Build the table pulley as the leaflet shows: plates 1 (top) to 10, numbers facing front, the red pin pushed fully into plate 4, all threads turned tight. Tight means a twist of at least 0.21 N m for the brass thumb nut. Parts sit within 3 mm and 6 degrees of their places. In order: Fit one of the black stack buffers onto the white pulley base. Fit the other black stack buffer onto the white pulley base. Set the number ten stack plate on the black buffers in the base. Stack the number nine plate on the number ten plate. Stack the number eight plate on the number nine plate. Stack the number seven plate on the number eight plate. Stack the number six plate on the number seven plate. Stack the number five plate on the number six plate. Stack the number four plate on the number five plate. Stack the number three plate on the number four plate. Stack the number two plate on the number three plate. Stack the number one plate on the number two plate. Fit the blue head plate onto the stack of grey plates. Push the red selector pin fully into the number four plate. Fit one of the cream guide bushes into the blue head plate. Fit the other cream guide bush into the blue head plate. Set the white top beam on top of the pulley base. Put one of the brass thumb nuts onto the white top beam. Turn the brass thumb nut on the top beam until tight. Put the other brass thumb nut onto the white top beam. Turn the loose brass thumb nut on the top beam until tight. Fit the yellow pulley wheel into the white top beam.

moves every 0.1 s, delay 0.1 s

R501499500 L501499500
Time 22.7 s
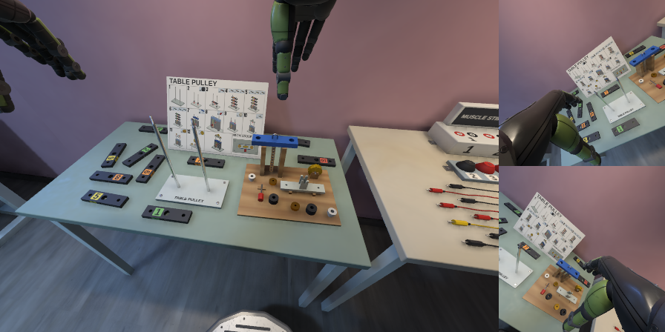C543 R514526331501600500508500600096t515488623i521606624m504606625r487607622l472604602e583500284 L427524320500600500492500400096t515512623i521394624m504394625r487393622l472396602e382508242 E505544

E495506
E485516
E479523
E483519
hold
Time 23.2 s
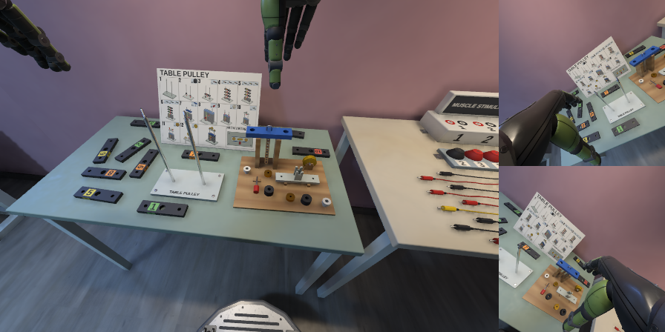C546 R509525333501600500503500600096t515488623i521606624m504606625r487607622l472604602e580499288 L423523318500600500497500400096t515512623i521394624m504394625r487393622l472396602e382507237 E502546

hold
hold
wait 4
Rr500499500
Ri501500500m501500500r500480501l501492504
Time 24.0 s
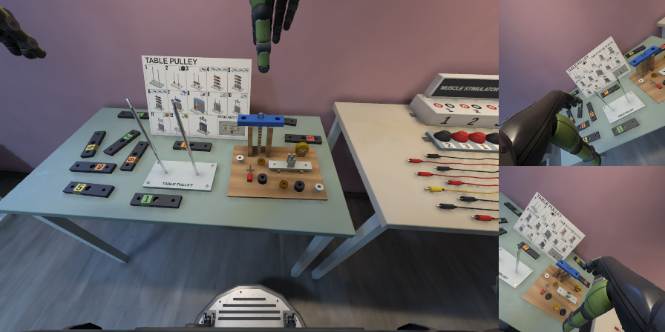C548 R506524333501600500500500600096t515488623i521606624m504606625r487607622l472604602e578498291 L420522315500600500500500400096t515512623i521394624m504394625r487393622l472396602e382506233 E500549

Ri502500500m502500500r501448487l503463506
Rr502437457l507439486
Rr502457447l507445457
Ri501500500r502485460l504472453
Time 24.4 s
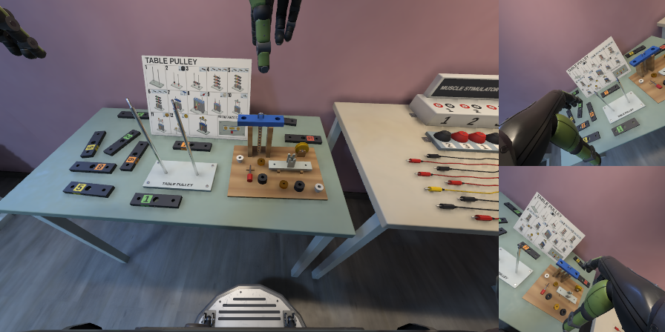C548 R506525333501600500500500600096t515488623i523606624m506606625r489541584l478543590e578498291 L420522315500600500500500400096t515512623i521394624m504394625r487393622l472396602e382506233 E500549

Rr501498486l501496471
Rr500500498l500501493
Rr500500498l501500498
Rr500500498l500500498 Lr500502500
Rr500500498l500500498 Li501500500m501500500r500520501l501508504
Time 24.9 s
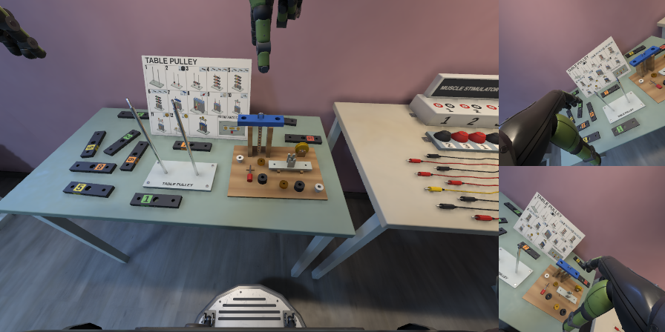C548 R506524333501600500500500600096t515488623i524605624m506606625r490540568l479539561e578498291 L420522315500600500500500400096t515512623i521394624m504394625r487393622l472396602e382506233 E500549

Rr500500498 Li502500500r501552487l503537506
Lm502500500r502563458l507561486
Li502500500r502543447l507555457
Lr502516459l504528453
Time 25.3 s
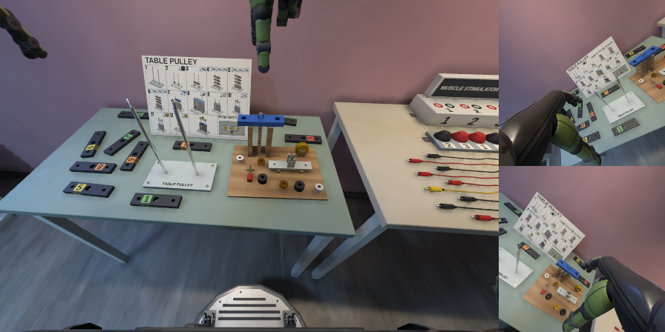C548 R506524333501600500500500600096t515488623i524605624m506606625r490540567l479539560e578498291 L420522315500600500500500400096t515512623i523395624m506394625r489454596l475447601e382506233 E500549

Lr501502485l501504471
Lr500500498l500499493
R500500499500500501500 Lr500500498l501500498
R495503497498501505500 Lr500499497l500500498
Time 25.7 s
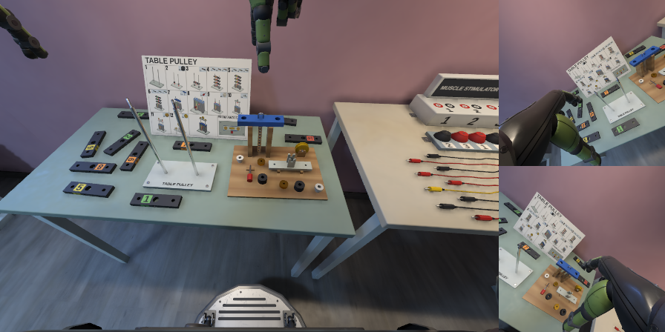C548 R506525333501600500500500600096t515488623i524605624m506606625r490540567l479539560e578498291 L420522315500600500500500400096t515512623i524395624m506394625r490460569l479461562e382506233 E500549

R488507494494503511500 Ll500500498
R477512490489505520500
R469514486485508527500
R465514482480511531500
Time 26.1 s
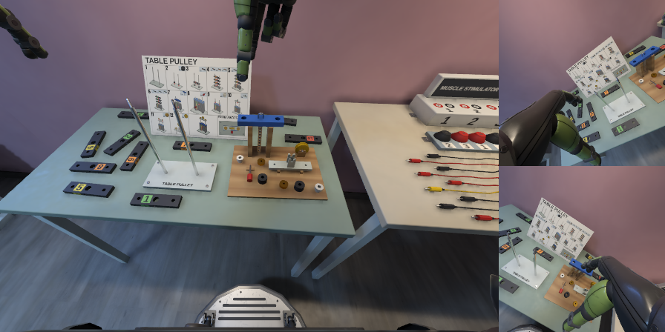C548 R495529329473595486506516599096t515488623i524605624m506606625r490540567l479539560e579504295 L420522315500600500500500400096t515512623i524395624m506394625r490460566l479461560e382506233 E500549

R464510479476514532500
R466505478472516531500
R469500478469517530500e506520511 L501499499
R473496480466518528500e507519509
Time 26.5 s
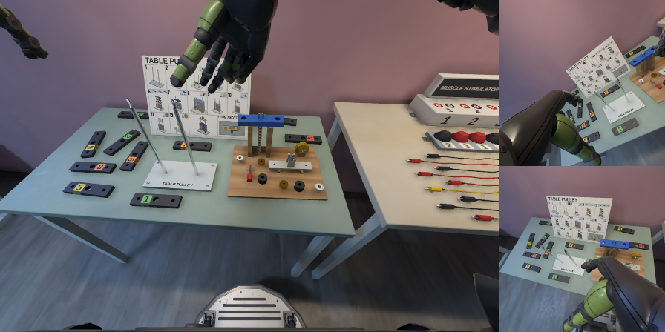C548 R480531320434568467511552585096t515488623i524605624m506606625r490540567l479539560e580511300 L420522315500600500500500400096t515512623i524395624m506394625r490460566l479461560e382506233 E500549

R477492482464519526500
R481490486462519524500
R484489489460519522500
R487488493460518519500
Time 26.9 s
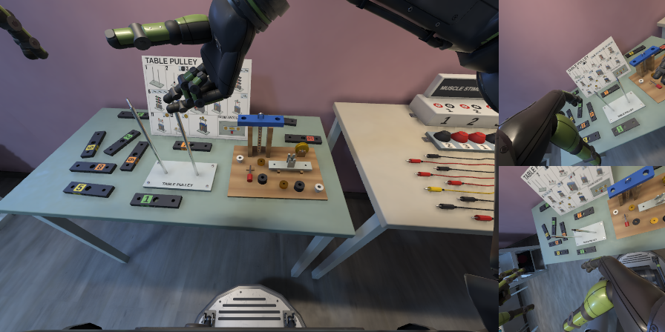C548 R468525312406512469500593536096t515488623i524605624m506606625r490540567l479539560e584521304 L420522315500600500500500400096t515512623i524395624m506394625r490460566l479461560e382506233 E500549

R490488495459518518500
R493488499458517516500e508512501
R496489502457516515500e508509500
R498492505456515513500e508509500
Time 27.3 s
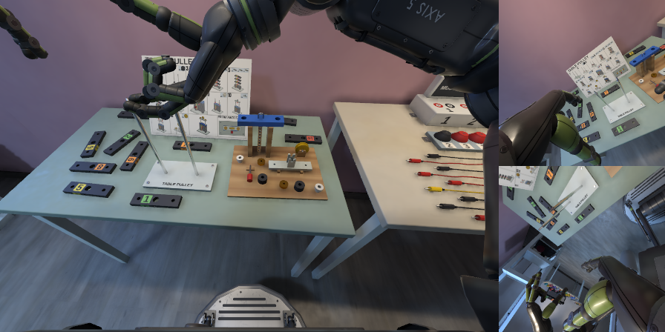C548 R463519313403477500478595477096t515488623i524605624m506606625r490540567l479539560e587527305 L420522315500600500500500400096t515512623i524395624m506394625r490460566l479461560e382506233 E500549

R500493507456515512500
R502496509458513511500
R503497509463511510500
R503499508471508507500
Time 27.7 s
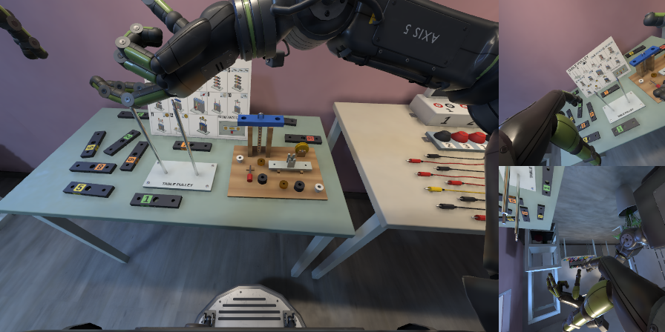C548 R464517318411473536455560433096t515488623i524605624m506606625r490540567l479539560e590529305 L420522315500600500500500400096t515512623i524395624m506394625r490460566l479461560e382506233 E500549

R502499505481505504500
R502500502491503502500
hold
hold
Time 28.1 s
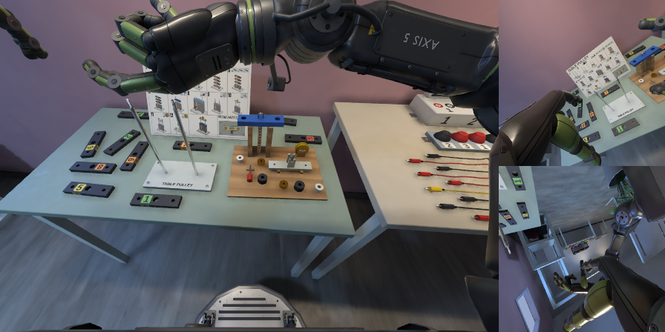C548 R464517320414477545450545427096t515488623i524605624m506606625r490540567l479539560e591528304 L420522315500600500500500400096t515512623i524395624m506394625r490460566l479461560e382506233 E500549

R501499500
hold
hold
R501499499
R502498499
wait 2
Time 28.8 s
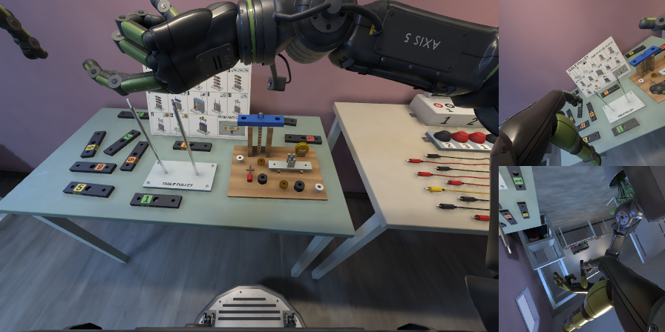C548 R464517320414477545450546427096t515488623i524605624m506606625r490540567l479539560e591528304 L420522315500600500500500400096t515512623i524395624m506394625r490460566l479461560e382506233 E500549

hold
R501492504499502504500
R502483510499506510500
R504471517500510516500
R508461523500513521500
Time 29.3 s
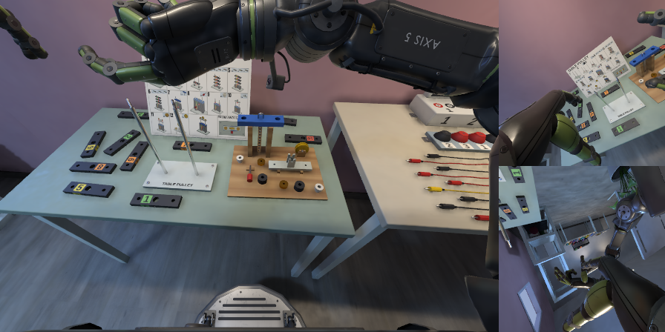C548 R465514322417471548444542429096t515488623i524605624m506606625r490540567l479539560e591529304 L420522315500600500500500400096t515512623i524395624m506394625r490460566l479461560e382506233 E500549

R515455527499516526500
R521455528498517528500
R527462528495516527500
R529473527489513526500
